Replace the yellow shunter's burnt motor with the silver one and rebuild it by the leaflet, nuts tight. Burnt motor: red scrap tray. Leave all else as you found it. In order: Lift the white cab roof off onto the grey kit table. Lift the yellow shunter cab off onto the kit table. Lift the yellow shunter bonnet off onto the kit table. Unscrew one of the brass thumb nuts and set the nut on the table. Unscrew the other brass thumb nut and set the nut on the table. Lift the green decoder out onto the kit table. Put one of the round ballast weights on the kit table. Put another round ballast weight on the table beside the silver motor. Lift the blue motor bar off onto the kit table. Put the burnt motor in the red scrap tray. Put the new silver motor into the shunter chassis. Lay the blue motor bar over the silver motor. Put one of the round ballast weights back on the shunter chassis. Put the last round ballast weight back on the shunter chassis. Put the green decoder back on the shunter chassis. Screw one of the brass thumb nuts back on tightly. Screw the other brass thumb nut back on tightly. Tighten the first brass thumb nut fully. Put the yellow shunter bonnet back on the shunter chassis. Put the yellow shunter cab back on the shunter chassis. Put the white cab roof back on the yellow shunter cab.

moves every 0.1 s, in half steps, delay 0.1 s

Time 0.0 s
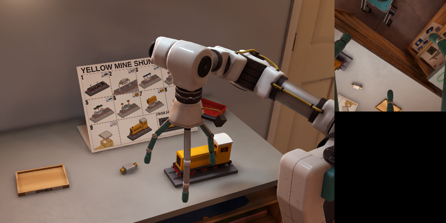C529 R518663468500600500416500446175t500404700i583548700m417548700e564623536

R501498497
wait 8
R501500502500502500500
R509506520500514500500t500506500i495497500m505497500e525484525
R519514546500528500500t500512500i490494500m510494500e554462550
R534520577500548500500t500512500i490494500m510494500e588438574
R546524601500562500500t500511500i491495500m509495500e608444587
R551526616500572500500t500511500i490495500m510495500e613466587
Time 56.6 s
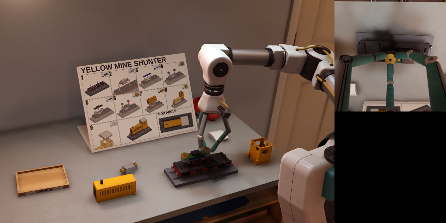C529 R543696545500600500400500505019t500484699i514509699m486508700e626630574

R499480496500546500500t500499500i501500500m499500500
R499484496502590499500t500499500i501501500m499501500e506482498
R499494498502626499500t500495501i504503501m495503501e503482497
R499498498502642499500t500495500i504503500m495503500
R499498498500648500500t500496500
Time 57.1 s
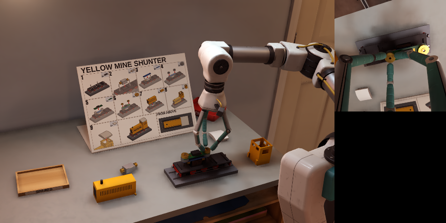C529 R543694545500600500409500541022t500483699i515509699m485509700e626627574

R501498496500650500500t500498500i502501500e508482498
R499498498500650500500
R499498498500650500500
R499498498500650500500
R499498498500650500500e505482496
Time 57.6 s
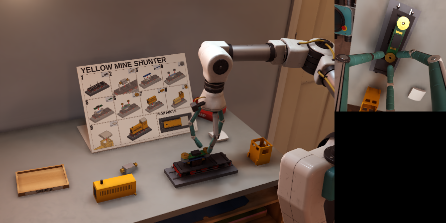C529 R543694545500600500486500599030t500479699i518511699m482511699e627624573

R499498498500650500500
R499498496500650500500
R499496496500650500500e504476494
R499496496500652500500
R501498497502652499500
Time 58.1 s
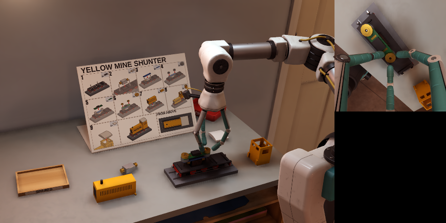C529 R543694545500600499577500563030t500479699i518511699m481511699e628620572

R499498496502650499500
R501502496499650498500e502478493
R499504496500642500500
R499508498500606500500
R499510498
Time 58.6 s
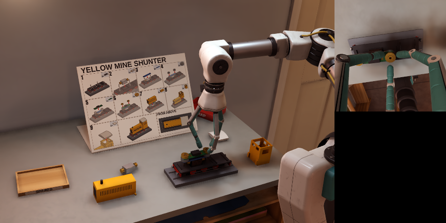C529 R543694545500600500594500467030t500479699i518511699m481511699e628615571

R499510498
hold
R501504496
hold
hold
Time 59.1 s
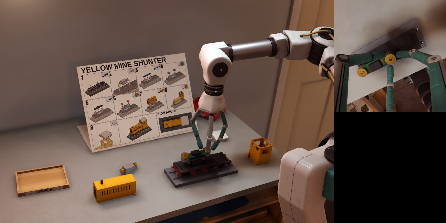C529 R543696545500600500583500444030t500479699i518511699m481511699e628614571

hold
R499498498
hold
Rt500504500i496497500m504498500
hold
Rt500504500m504498500
Rt500504500i496497500m504497500
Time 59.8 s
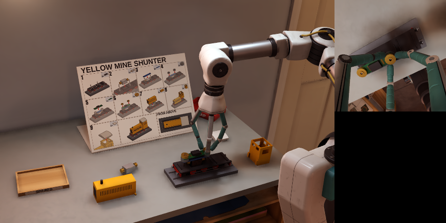C529 R543697545500600500583500444023t500483699i515509700m485509700e628614571

Rt500501500i501500500m500499500
Rt500503499i495497498m505497498
Rt500507497i489494496m511494496
Rt500511496i485491494m515492494
R499498496500476500500i486492495
R499498496500432500500
R499498496500388500500t500509497e501522508
R499498496500362500500
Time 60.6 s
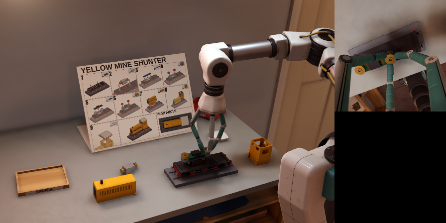C529 R543697545500600500592500460019t500484699i514508699m486508699e628615571

R499496498500352500500
R499496498500350500500e504522507
R499498498501348502500
R499496498501348502500
R499498496501346502500
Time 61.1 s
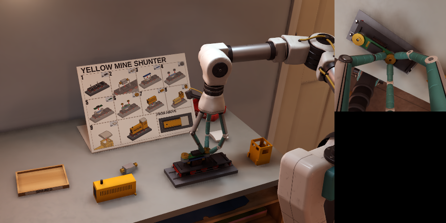C529 R543697545500600500583500555019t500484699i513509699m486508699e627619572

R499498496500348500500
R499496498500348500500e502524506
R499496498500348500500i488491495m515494495
R499494498500346500500
R499494498500346500500e501516504
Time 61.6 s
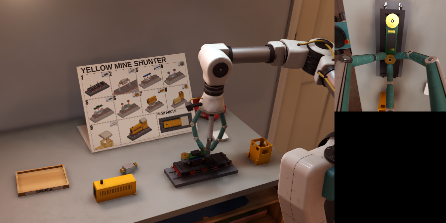C529 R543696545500600500494500600019t500484699i514508699m486508699e627624573

R499492498500346500500
R499492496500348500500
R499494496500348500500
R499496496500348500500e499516503
R499496496500372500500i486493495m512492495
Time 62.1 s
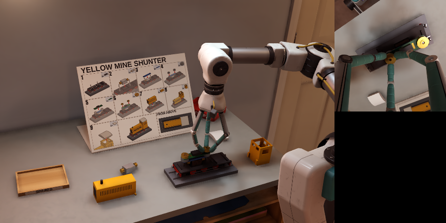C529 R543696545500600500411500546019t500484699i515507699m487509699e627628574

R499494498500416500500
R501494497
R499492498
hold
R499492496
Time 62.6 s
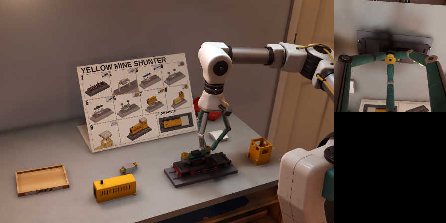C529 R543695546500600500400500500019t500484699i514508699m486508699e626629574

hold
hold
hold
R502486506500518500500i485494495
R505478515500540500500
R510480530500574500500
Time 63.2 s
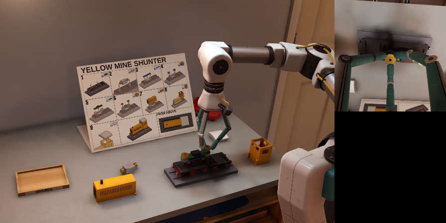C529 R543694545500600500400500502019t500484699i514508699m486508699e626628574

R513494540502604499500
R516512549502624499500e535498503
R517526553502632499500i487492495e535502503
R518532555500636500500e539506504
R520536554500636500500e535508503
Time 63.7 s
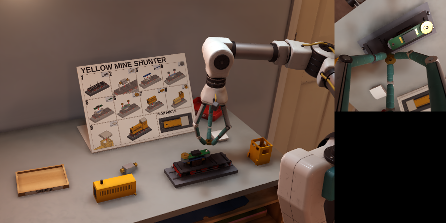C529 R545694554500600500422500563019t500484698i514509699m486508699e631627574

R517540553500638500500
R518542555502638499500
R517542553502638499500
R518544555502638499500
R518544555502638499500e524516503
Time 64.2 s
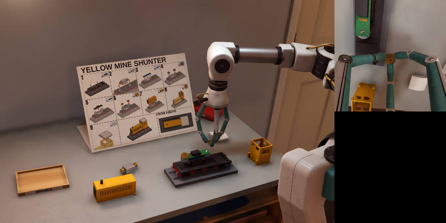C529 R549702565500600500505500600019t500484698i514508699m486508699e637629575

R518546555503638501500e524518503
R518548555503636501500e520516502
R517548551503630501500e520520502
R513546540500602500500e513518502
R508538525500570500500
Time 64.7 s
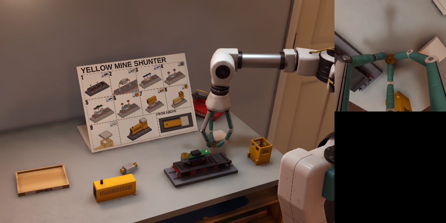C529 R553712577500600500583500556019t500484698i514508699m486508699e641632576

R504526511500536500500
hold
hold
hold
hold
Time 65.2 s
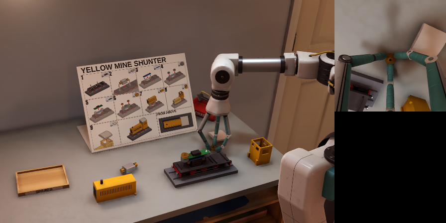C529 R554717580500600500596500528019t500484698i514508699m486508699e642634576

Rt500504499i493496498m507496498
Rt500501500i500500501m500500501
Rt500499500i501501500m499500500
R499494498500502500500t500498500i501501500m499501500
R499472496500504500500i502501499m498501499
R495446491500512500500t500497500i502501500
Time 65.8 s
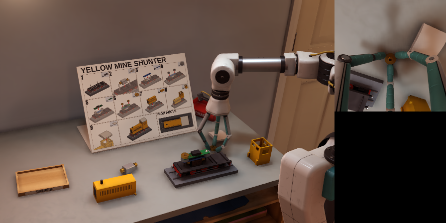C529 R554717580500600500596500528024t500482699i516509700m484509700e642634576

R482424472500540500500t500498500i503502500m497501500
R469418451500574500500t500498500m498501500
R455426433499608498500t500498500i502501500m498501500
R449436420499626498500e446454490
R445446415499636498500
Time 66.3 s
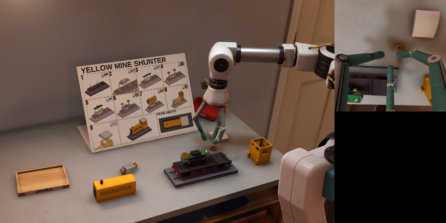C529 R549704573500600500599500487031t500479699i519511699m481511699e639628575

R442454414500640500500
R442458414500640500500
R442462414500640500500
R444462413500640500500
R444464413500642500500e436450472
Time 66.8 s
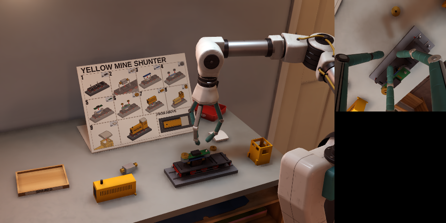C529 R538695557500600500548500412031t500478699i519511699m481511699e627619572

R444466413500642500500e432448467
R445474415500638500500e436450466
R450490426500620500500
R462504441500596500500
R475510462498562501500
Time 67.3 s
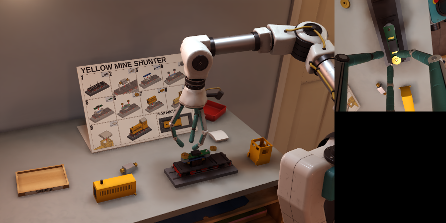C529 R527690541500600501460501408031t500478699i519511699m481511699e613609566

hold
hold
hold
hold
hold
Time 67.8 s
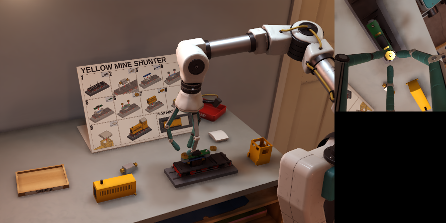C529 R525692538500600500443500418031t500478699i519511699m481511699e609608564

R501518496
R501534496
R501536497
hold
hold
Rt500499501
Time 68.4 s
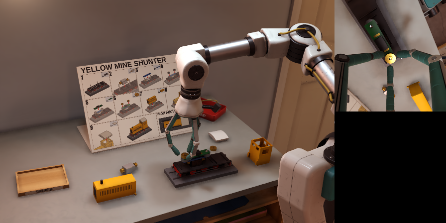C529 R525697538500600500443500418031t500478699i519511699m481511699e609611565

hold
hold
Rt500504500i496498500m503498500
Rt500505500
Rt500505500i496498500m503498500
Rt500505500i496498500m503498500
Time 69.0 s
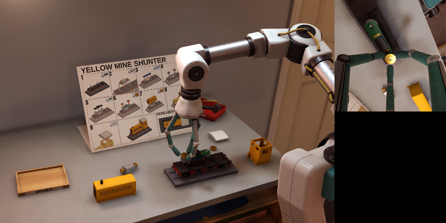C529 R525697538500600500443500418025t500481699i517510699m483510699e609611565

Rt500499500i496497500m504498500
Rt500501500i499499500m500501500
Rt500507498i492495497m507496498
Rt500515495i484491493m515492494
Rt500516494i482490492m517490493
hold
R497498497500476500500i481490492m518489493
R497498497500432500500t500515495i479489492m519489492
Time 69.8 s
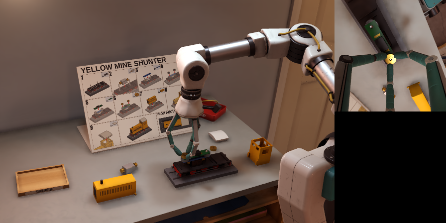C529 R525697538500600500443500418018t500486698i514507699m486507698e609611565

R499504496502390499500t500508498i486493495m513494496
R497504499500364500500t500510497i485492494m515494495
R497504497500354500500t500511497i484491494m516493494e499532511
R497504497500350500500t500512496i483490493m517492493
R499504496500348500500
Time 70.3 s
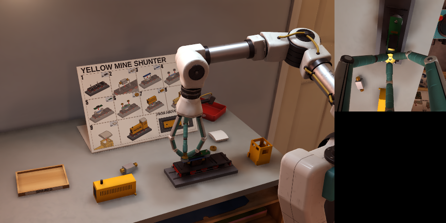C529 R525696538500600500514500401012t500489697i511506698m487505698e609615566

R499504496500348500500
R499504496500348500500
R499504496500348500500e502524508
R499504496500348500500
R499504496500348500500
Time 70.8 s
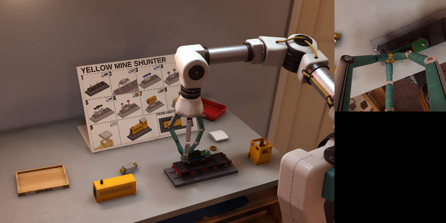C529 R525696538500600500592500461012t500489697i511506698m487505698e608620568

R499504496500348500500
R499504496500348500500
R499504496500348500500
R501504496500348500500
R501504497500348500500e502524506
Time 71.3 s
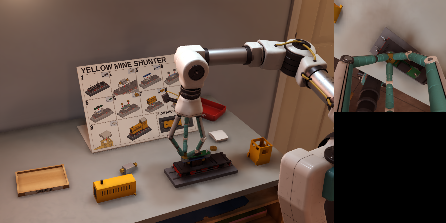C529 R525696538500600500581500558012t500489697i511507698m487505698e608624569

R501504497500348500500
R501504497500348500500
R501504497500348500500
R499504498500348500500e501518504
R499504498500348500500
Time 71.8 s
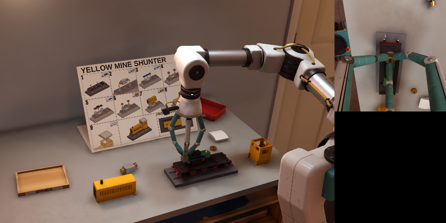C529 R525696537500600500493500600012t500489697i511507698m487505698e608628569

R499504498500350500500
R499504498500350500500
R500504500500348500500
R500504500500348500500
R500504500500372500500
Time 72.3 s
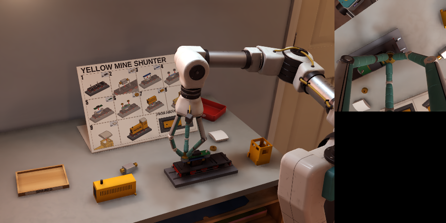C529 R525696537500600500411500546012t500489697i511507698m487505698e608631570

R499504498500416500500
hold
hold
hold
hold
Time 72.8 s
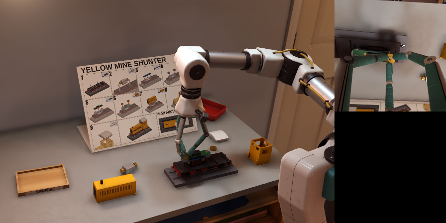C529 R525696537500600500400500501012t500489697i511507698m487505698e607633570

R497494499t500511496i484490493e502490499
R497486499502508499500t500506498i489493496m512496496e502488499
R497486499502548499500t500497501i500499500m502501500e504482499
R499486498502596499500t500491502i507504502m495505502
R501488497500636500500t500490502i508506501m493506502
R501496497500654500500i507505501
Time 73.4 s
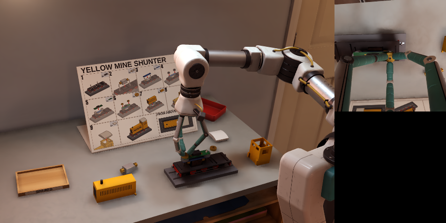C529 R525695538500600500402500520014t500486698i511506698m488506698e607630570

R499498498500660500500m497502500
R499498496500662500500
R499498496500662500500e506480498
R499498496500662500500
R499498498500662500500
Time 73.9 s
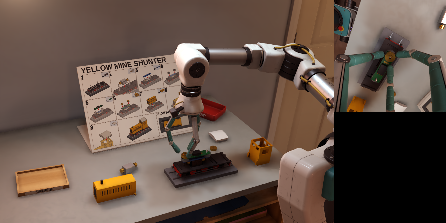C529 R525694537500600500471500596031t500478700i518511699m481511699e608627569

R499498498500662500500
R499498498500662500500
R499498498500664500500
R501498496500664500500e503476495
R501498496500664500500
